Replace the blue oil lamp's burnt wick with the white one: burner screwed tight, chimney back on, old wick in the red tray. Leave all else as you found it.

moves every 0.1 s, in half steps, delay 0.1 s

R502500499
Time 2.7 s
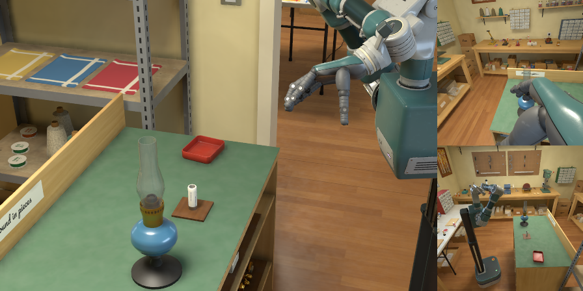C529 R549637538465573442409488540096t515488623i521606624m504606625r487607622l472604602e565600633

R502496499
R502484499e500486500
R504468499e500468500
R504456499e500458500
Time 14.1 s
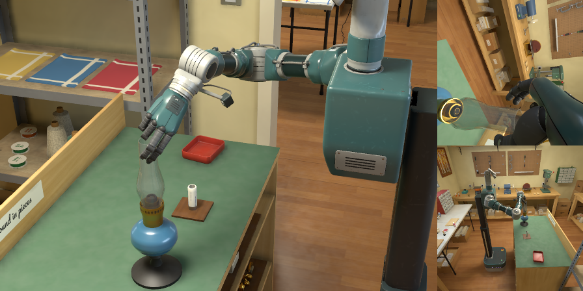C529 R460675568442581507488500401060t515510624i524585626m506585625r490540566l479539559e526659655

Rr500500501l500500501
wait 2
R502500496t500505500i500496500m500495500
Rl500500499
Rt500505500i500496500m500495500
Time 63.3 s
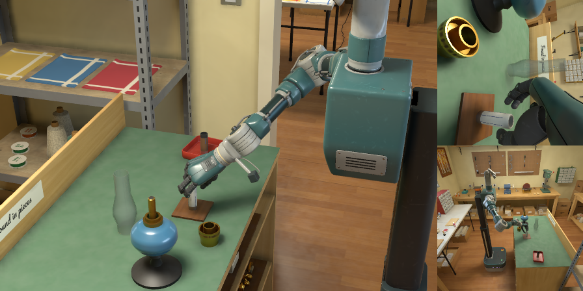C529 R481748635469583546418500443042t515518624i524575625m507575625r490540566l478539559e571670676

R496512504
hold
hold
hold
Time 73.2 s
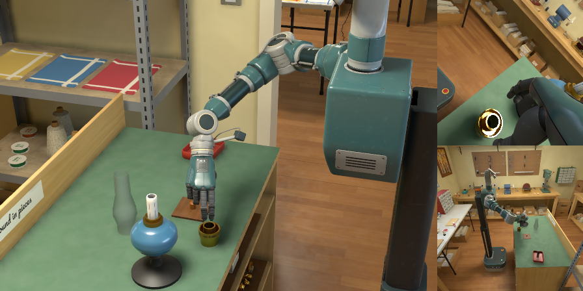C529 R491739600500600500497500400072t514503625i524590625m506590625r490540566l479539559e546658670

R502544496
R504550496
R504550496e491524487
R502544496
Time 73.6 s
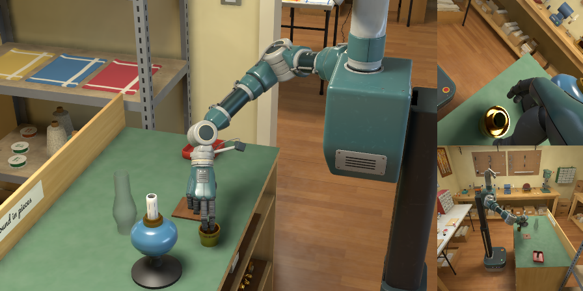C529 R491748600500600500497500400072t514503625i524590625m506590625r490540566l479539559e545663668

R500536498
R502524498
R502512496
R502504498
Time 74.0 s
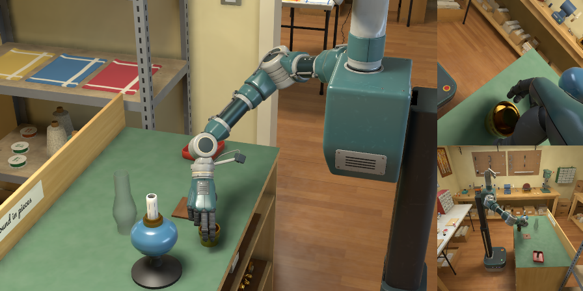C529 R491756600500600500497500400072t514503625i524590625m506590625r490540566l479539559e544667666

hold
hold
hold
Rt501504500i500493500m500495500
hold
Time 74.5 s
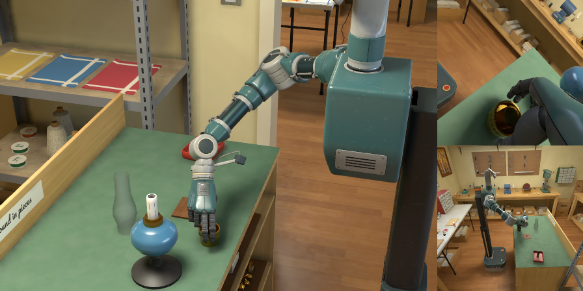C529 R491757600500600500497500400072t515503625i524590625m506590625r490540566l479539559e544667666

Ri500494500m500495500
Rt500504500i500494500m500495500
Ri500494500m500495500
Rt500504500m500495500
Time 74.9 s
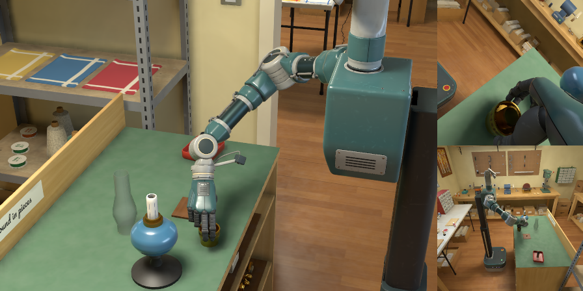C529 R491757600500600500497500400059t515508625i524581625m506583625r490540566l479539559e544667666

Rt500504500i500495500m500495500
Rt500499500i500501500m500495500
Rt500503500i500499500m500499500
Rt500512499i499496500m500496499r500500498l500501499
Rt501520498i499491499m500493498r500500497l501500497
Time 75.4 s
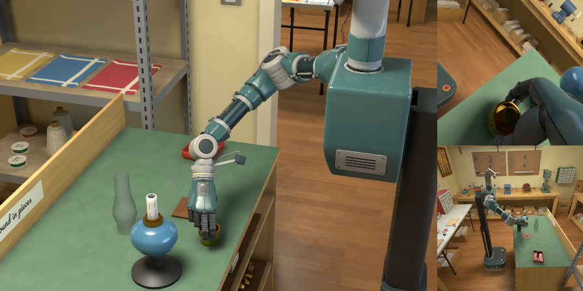C529 R491757600500600500497500400055t515509625i524579625m506579626r490540566l479539559e544667666

Rt501521498i499490499m500491498l501501497
R500496496t501522497i499488498m500489497r500500497
R500492496r500500497l500500498
R500480496500496500500l500500498
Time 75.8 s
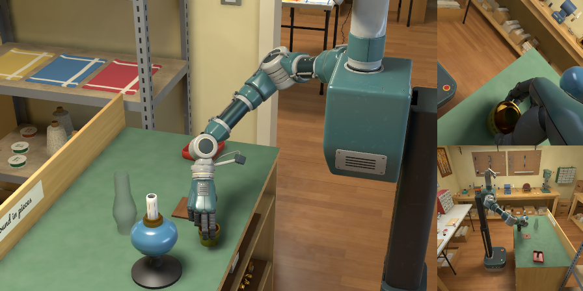C529 R491756600500600500497500400052t515511625i524578625m506578625r490540562l479540556e544667666

R500466496500494500500r500500497l500500498
R495450492500488500500
R493434489500478500500r500501497l500501498e482468499
R489422485500470500500
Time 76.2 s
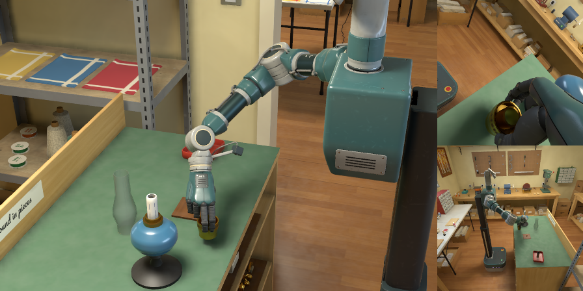C529 R490748599500600500504500400052t515511625i524577625m506578625r491540559l479540554e544664667

R485418483500464500500
R484418481502462500500r499501498l500501499
R484418481502464500500e462464481
R485418483500464498500e462462479
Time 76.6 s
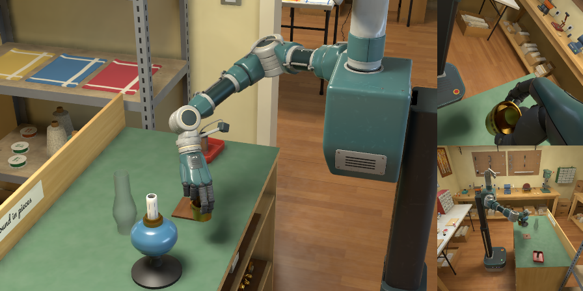C529 R487730596499600500531500405052t515511625i524577625m506578625r490542557l478541552e537657665

R485418483500464498500e462468475
R484418481500464500500e462464473
R484418481500462500500
R480422478502462500500
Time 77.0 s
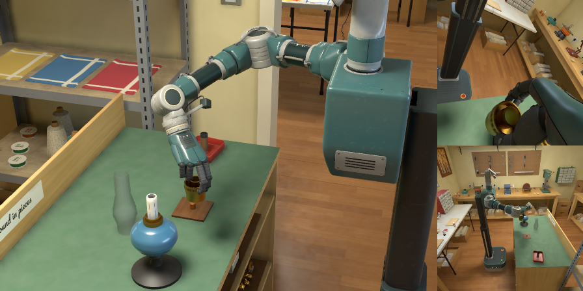C529 R483713592500600499555500417052t515511625i524577625m506578625r490542556l478541552e529649660

R473430470502464500500
R465440461500464498500
R454450452500464498500
R449460446502464500500e440478411
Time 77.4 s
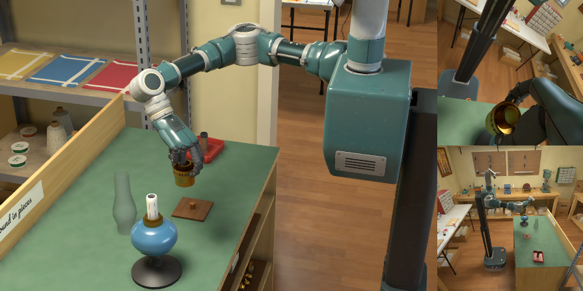C529 R476698586500600499576499435052t515511625i524577625m506578625r490542556l478541552e519643650

R447468444502462502500e444480400
R447476444502464500500e451488392
R449488444500466500500e456496385
R456494453500472502500e467496396
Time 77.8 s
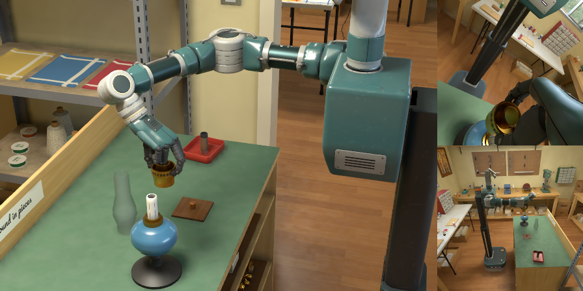C529 R464692574501600500591499459052t515511625i524577625m506578625r490542556l478541552e507639629

R469498466500480502500
R484498481502490502500
R498500494502496502500
hold
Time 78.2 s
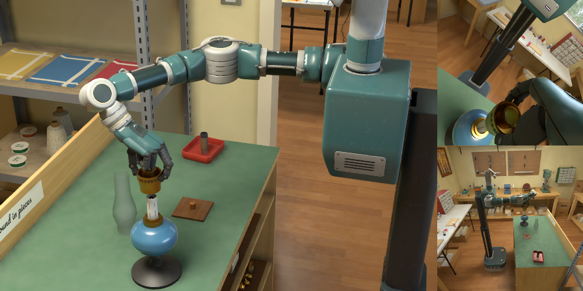C529 R458692568500600500596500471052t515511625i524577625m506578625r490542556l478541552e502639612

hold
hold
hold
R504502496
R504506496t503522497m500489498r500501499l500500499
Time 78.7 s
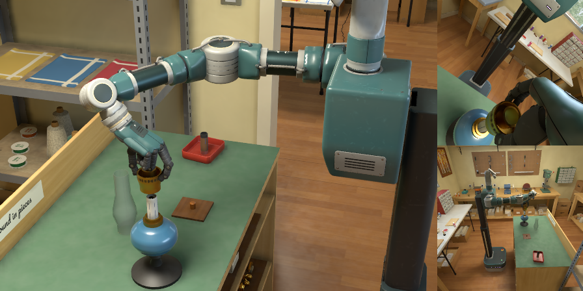C529 R458692568500600500596500471052t515511625i524577625m506578625r490542556l478541552e502639612

R504514496
R504518498
R504522498
R504522498
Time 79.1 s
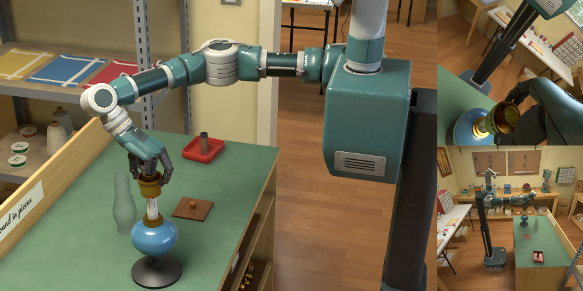C529 R458695568500600500596500471052t516511625i524577625m506578625r490543555l478541551e502641612

R504526498
R504528498t500522497
R502534498
R502540498
